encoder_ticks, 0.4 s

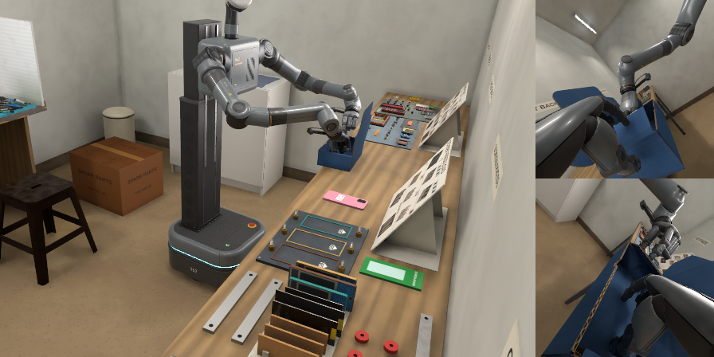R joints 48 32 -45 81 77 -60 -55, 643 -31 840, 25 4 -97, -1 100 4, 41, tips 14 8 123, 27 87 124, 6 44 74, -13 41 66. L joints 29 49 -28 92 121 -47 -67, 604 107 900, 20 -59 -78, -25 74 -62, 34, tips 17 -11 123, 27 -80 125, 6 -44 75, -13 -40 66. Torso joints 631. Base. Camera 1229 -1763 1574, -43 80 -43, 86 50 7
2598,2414,1536,2969,2929,1365,1417,41,14,8,123,27,87,124,6,44,74,-13,41,66,2381,2610,1729,3093,3421,1508,1283,34,17,-11,123,27,-80,125,6,-44,75,-13,-40,66,631,0,0,2048

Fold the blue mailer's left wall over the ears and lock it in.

2594,2406,1533,2946,2938,1368,1397,44,17,5,124,27,87,125,6,44,73,-13,41,66,2459,2630,1613,3108,3308,1557,1405,34,17,-13,123,27,-79,125,6,-44,75,-13,-40,66,631,0,0,2048
